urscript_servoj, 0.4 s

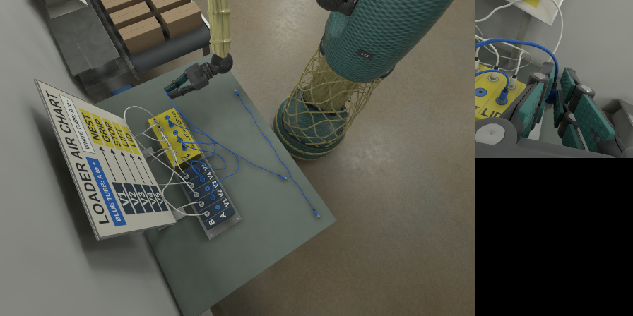R joints 152 50 -10 123 1 67 132, 712 -621 1001, 82 -54 -20, -50 -84 20, 12. Torso joints 609. Base. Camera 1116 -165 1809, -32 -12 -94, -45 89 4
servoj([2.6448, 0.8794, -0.1822, 2.1502, 0.0253, 1.1671, 2.3023])
rq_move(228)
set_torso([0.609])
set_base([0.000, 0.000, 0.0000])

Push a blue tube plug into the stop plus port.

servoj([2.3660, 1.0271, 0.0606, 2.0082, -0.1910, 1.3282, 2.4441])
rq_move(255)
set_base([0.000, 0.000, -0.0006])
